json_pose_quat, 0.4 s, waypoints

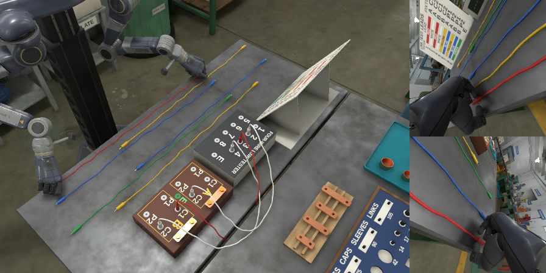R 332 -429 -2, -8 -43 -90, 98 -20 1, 9, tips 17 30 106, 18 64 107, 6 43 74, -10 40 67, -22 39 59. L 317 376 -2, -11 42 -90, -96 -26 -1, 10, tips 17 -29 106, 18 -64 107, 6 -44 74, -10 -40 66, -22 -39 60. Base. Camera 1149 -499 1058, -42 46 -78, 74 67 -1
{"right": {"position": [0.332, -0.429, -0.002], "rotation": [0.146, 0.754, 0.617, -0.174], "gripper": 0.009, "thumb": [0.017, 0.030, 0.106], "index": [0.018, 0.064, 0.107], "middle": [0.006, 0.043, 0.074], "ring": [-0.010, 0.040, 0.067], "little": [-0.022, 0.039, 0.059]}, "left": {"position": [0.317, 0.376, -0.002], "rotation": [0.138, -0.775, 0.591, 0.177], "gripper": 0.010, "thumb": [0.017, -0.029, 0.106], "index": [0.018, -0.064, 0.107], "middle": [0.006, -0.044, 0.074], "ring": [-0.010, -0.040, 0.066], "little": [-0.022, -0.039, 0.060]}, "base": [0.000, 0.000, 0.000]}

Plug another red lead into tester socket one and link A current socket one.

{"right": {"position": [0.331, -0.429, -0.006], "rotation": [0.144, 0.754, 0.617, -0.176], "gripper": 0.003, "thumb": [0.018, 0.035, 0.106], "index": [0.019, 0.060, 0.108], "middle": [0.006, 0.043, 0.075], "little": [-0.021, 0.039, 0.059]}, "left": {"position": [0.317, 0.375, -0.005], "rotation": [0.136, -0.774, 0.592, 0.178], "gripper": 0.004, "thumb": [0.017, -0.033, 0.107], "index": [0.018, -0.061, 0.108], "little": [-0.021, -0.039, 0.060]}}
